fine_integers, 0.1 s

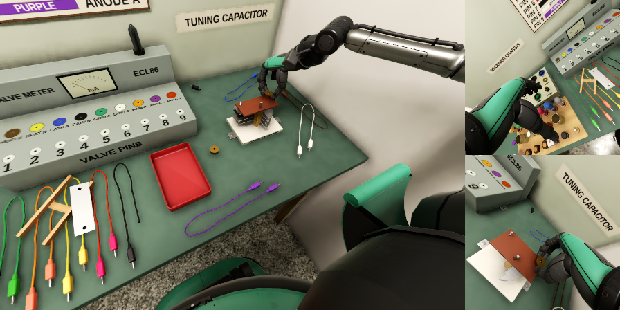R 505 -382 903, 0 0 -100, 97 23 0, 19, tips 14 30 124, 23 63 125, 7 64 125, -10 43 56, -22 42 51. L 320 378 1071, 0 0 -100, -100 0 0, 96, tips 15 12 123, 21 -106 124, 4 -106 125, -13 -107 122, -28 -104 102. Base. Head -28 47. Camera 134 -37 1261, 49 -32 -81, -46 -89 7
50536,-38183,90259,19452,24649,-8,1859,1425,3016,12376,2342,6342,12546,659,6406,12546,-976,4260,5619,-2192,4175,5113,31996,37769,107106,22217,-22198,-2,9600,1510,1202,12308,2107,-10567,12423,401,-10621,12530,-1251,-10690,12154,-2811,-10438,10221,0,0,0,-4814,8200

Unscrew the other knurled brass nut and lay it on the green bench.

50510,-38232,90231,14303,28015,122,345,1394,4014,12101,2245,5696,12383,649,5805,12329,-981,4305,5567,-2159,4172,5117,31991,37796,107103,22225,-22196,-2,9600,1510,1202,12308,2107,-10567,12423,401,-10620,12530,-1251,-10690,12154,-2811,-10438,10221,-18,-2,-3,-4812,8197
